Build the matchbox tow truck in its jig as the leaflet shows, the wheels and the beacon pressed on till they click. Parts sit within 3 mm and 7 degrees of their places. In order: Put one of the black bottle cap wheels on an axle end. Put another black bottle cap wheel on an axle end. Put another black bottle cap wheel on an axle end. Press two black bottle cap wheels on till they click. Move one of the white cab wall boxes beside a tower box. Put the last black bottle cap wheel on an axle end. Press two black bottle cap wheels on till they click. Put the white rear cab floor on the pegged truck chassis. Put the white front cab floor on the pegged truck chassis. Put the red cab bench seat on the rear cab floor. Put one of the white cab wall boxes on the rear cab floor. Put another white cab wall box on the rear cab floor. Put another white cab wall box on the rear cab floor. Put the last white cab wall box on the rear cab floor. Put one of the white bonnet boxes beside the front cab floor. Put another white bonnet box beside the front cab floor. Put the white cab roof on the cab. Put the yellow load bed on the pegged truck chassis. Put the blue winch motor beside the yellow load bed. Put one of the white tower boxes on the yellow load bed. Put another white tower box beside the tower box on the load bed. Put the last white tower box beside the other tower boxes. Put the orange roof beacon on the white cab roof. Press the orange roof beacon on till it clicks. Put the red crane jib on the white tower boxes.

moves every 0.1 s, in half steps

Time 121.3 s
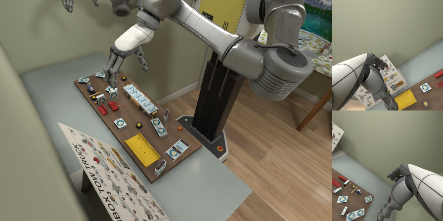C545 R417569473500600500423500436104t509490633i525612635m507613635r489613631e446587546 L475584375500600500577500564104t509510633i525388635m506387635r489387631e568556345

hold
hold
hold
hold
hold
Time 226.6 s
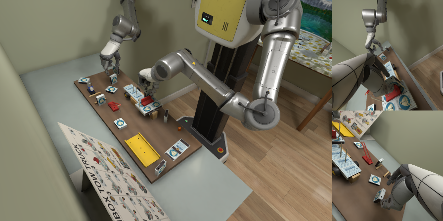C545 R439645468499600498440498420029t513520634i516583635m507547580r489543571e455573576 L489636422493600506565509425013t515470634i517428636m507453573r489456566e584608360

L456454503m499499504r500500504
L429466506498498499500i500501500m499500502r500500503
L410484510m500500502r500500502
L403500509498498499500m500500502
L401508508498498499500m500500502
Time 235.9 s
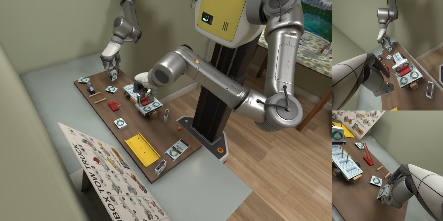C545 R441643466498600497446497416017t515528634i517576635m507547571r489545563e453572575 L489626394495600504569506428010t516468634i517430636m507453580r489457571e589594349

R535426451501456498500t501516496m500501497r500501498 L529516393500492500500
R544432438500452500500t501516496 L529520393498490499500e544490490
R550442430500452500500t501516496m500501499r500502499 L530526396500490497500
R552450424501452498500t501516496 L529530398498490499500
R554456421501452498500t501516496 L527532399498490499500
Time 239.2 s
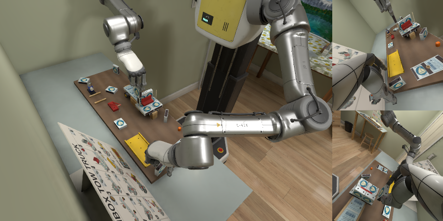C545 R478622409501600498561498421018t515528634i517576635m507548568r489547560e436555511 L503649337496600503581505441062t510501635i516394636m507453580r489457571e606592347

Rt501516496 Lt498513497
Rt501516496
Rt501516496
R500500503498500499500t501516496 L500496503t501495501i500503501
R500500503500500497500t501516496 Lt502491501i500506501
R498500503501502496500t501516496 L500496503t502489501i500509501
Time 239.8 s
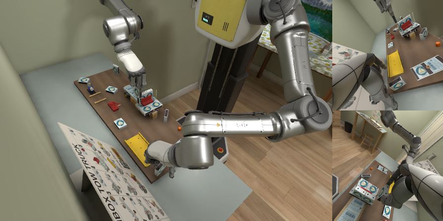C545 R478623409502600498561497421018t515528634i517576635m507548568r489547560e436556512 L503649337496600503581505441066t509505634i517393636m507453580r489457571e606592347

R499500502t501516496 Lt502489500i500510500
R500504503t501516496 Lt502490498i500509499
R500506503t501516496 Lt502490495i500509496
R500508503t501516496 Lt502490492i499509493
R500518503t501516496 Lt503490490i500510490
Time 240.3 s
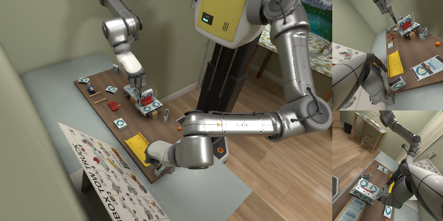C545 R478624409503600499560497420018t515528634i517576635m507548568r489547560e436557512 L503649337496600503581505441040t513487629i516410632m507453580r489457571e606592347

R502528504t501516496 Lt502490493i500510492
R502536504t501516496 Lt502491496i501509495
R500540503t501516496 Lt501493499i501509498
R500540503t501516496e504518491
R500534503t501516496e504516491 Li500505500
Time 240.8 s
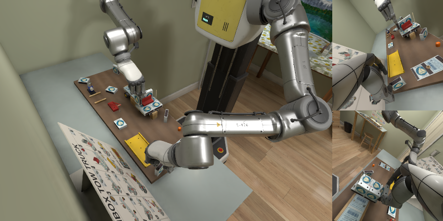C545 R478634409504600499560497420018t515528634i517576635m507548568r489547560e437562511 L503649337496600503581505441020t515475622i517425623m507453580r489457571e606592347

R502522501t501516496 Lt500497500i500504500
R502514504t501516496 Lt500499500
R500506503t501516496 Li501506499m500500499
Rt501516496 Lt500499500i500501500m499500500
Rt501516496 Lt500498500i500501500m500499500
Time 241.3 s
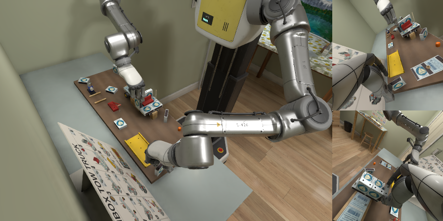C545 R478638409503600499560497420018t515528634i517576635m507548568r489547560e437565511 L503649337496600503581505441015t516472622i518430623m506453580r489457571e606592347

Rt501516496 Li499497500m500500501
Rt501511498i501489498 Lt501498500i500499500
Rt500502500i500497500
R502496504t500499500i500501500
hold
R500498503t500500499i500501500
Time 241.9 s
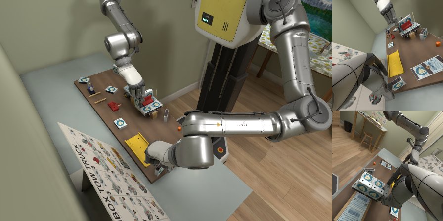C545 R478638409503600498560497420021t514526634i517577635m507548568r489547560e437564511 L503649337496600503581505441013t516470622i518428623m507453581r489457571e606592347

Rt500499500
Rt499497500i500503500
Rt499493500i500506500m500499505r500498504
R500494503i500505500m500499506r500499505
R502480501i500502500m500500506r500499506
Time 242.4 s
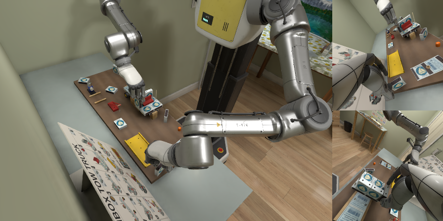C545 R478637409503600498560497420029t514520634i517583635m507547572r489545564e437564511 L503649337496600503581505441013t516470622i518428623m507453581r489457571e606592347

R500464507t500499500i500499500m500500506r500499506
R493444520501498498500m500500506
R485438538502496497500r500498504
R470454567503494495500r500499502
R457474588506492495500m500500501
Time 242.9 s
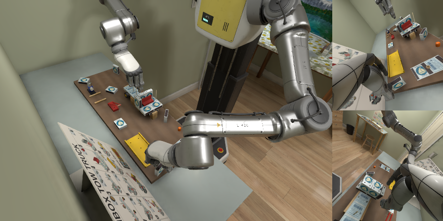C545 R474625417505600500562497421029t513519634i517582635m507547579r489543571e435555519 L503649337496600503581505441013t516470622i518428623m507453581r489457571e606592347

R455490598506490495500
R453500601507490493500
R454508600507490493500e506486571
R453512597507492493500e509486567
R453516597507492493500e511494557 L502498501
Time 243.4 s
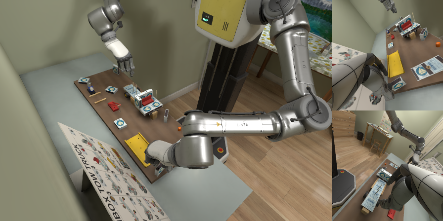C545 R462626443510599505568497427029t513519634i517582635m507547580r489543571e436550540 L503649337496600503581505441013t516470622i518428623m507453581r489457571e606592347

R453518597509490494500
R455522598509490494500
R454526595508490496500
R454530595508490496500
R456532594509492494500e511504530
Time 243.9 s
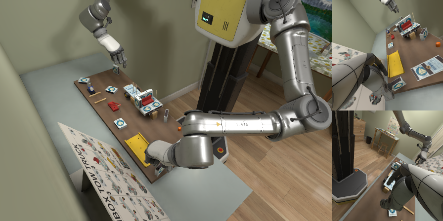C545 R450632468514598512574498433029t513519634i517582635m507547580r489543571e440550555 L503649337496600503581505441013t516470622i518428623m507453581r489457571e605592347

R457534592509492494500e508500523
R460538587508490496500
R466540576507492497500
R473538562505494496500
R483536542504494498500
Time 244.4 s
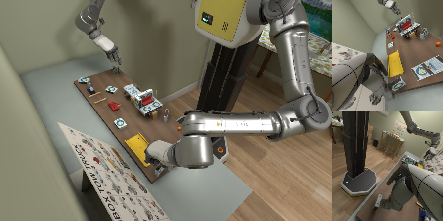C545 R440642490517597518578498437029t513519634i517582635m507547580r489543571e443552561 L503649337496600502581504441013t516470622i518428623m507453581r489457571e606592347

R491530523
R499516509
R502502501503500500500
hold
hold
